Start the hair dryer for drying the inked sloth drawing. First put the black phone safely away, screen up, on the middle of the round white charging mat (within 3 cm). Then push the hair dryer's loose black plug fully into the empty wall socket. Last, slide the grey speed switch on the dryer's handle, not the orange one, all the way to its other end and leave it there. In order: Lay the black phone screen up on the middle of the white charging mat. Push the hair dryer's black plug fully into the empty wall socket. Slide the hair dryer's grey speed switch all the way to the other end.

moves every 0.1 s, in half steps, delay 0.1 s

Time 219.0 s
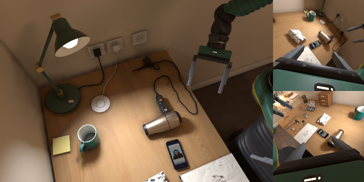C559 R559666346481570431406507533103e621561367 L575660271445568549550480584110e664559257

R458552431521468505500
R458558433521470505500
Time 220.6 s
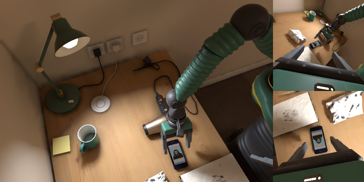C559 R538718306510591461403500475091e572592355 L575660270445568549550480584110e665559257

hold
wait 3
R502494500
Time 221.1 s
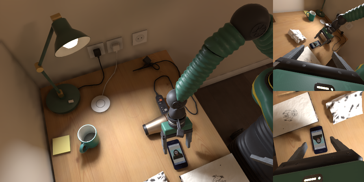C559 R538718306510591461403500475091e572592355 L575660270445568549550480584110e665559257

hold
hold
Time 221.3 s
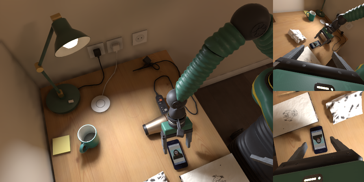C559 R538717306510591461403500475091e573592355 L575660270445568549551480584110e665559257

hold
R505512493500500500497
R508526485500500500495
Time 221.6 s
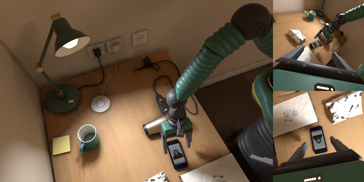C559 R538717306510591461403500475091e573592355 L575660271445568549551480584110e665559257

R509532481
R509532483
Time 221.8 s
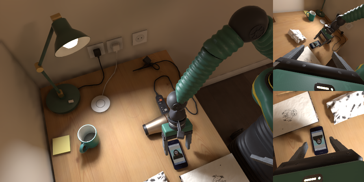C559 R539721304510591461403500475086e570595354 L575660271445568549550480584110e665559257

R508526485498500500500
R506518489
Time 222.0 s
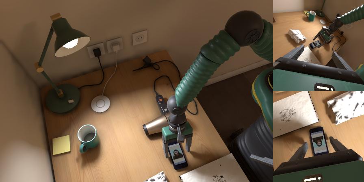C559 R540725302510591461403500475086e569598353 L575660270445568549550480584110e665559257

hold
R502500498500500500497
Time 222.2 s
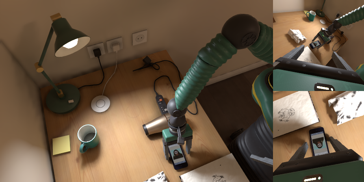C559 R540727301510591460403500475086e568599353 L575660271445568549550480584110e665559257

hold
R502498500500500500469
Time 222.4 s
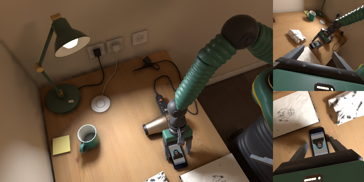C559 R540727301510591460403500475083e568599353 L575660271445568549551480584110e665559257

hold
hold
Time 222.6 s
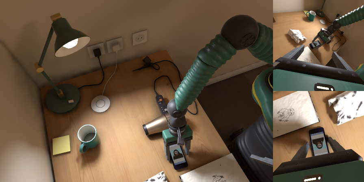C559 R540727301510591460403500475062e568599353 L575660270445568549550480584110e665559257

hold
R504494501
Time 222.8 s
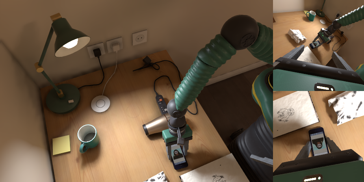C559 R540727301510591460403500475060e568599353 L575660270445568549550480584110e665559257

R502478498
R500454498
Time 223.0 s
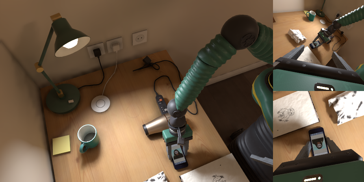C559 R540726301511591460403500475060e569598353 L575660270445568549550480584110e665559257

R502424500
R502404500
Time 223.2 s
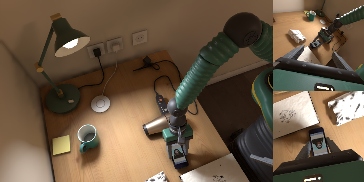C559 R540721301510591460403500475060e572592353 L575660271445568549551480584110e665559257

R502396500
R502400498
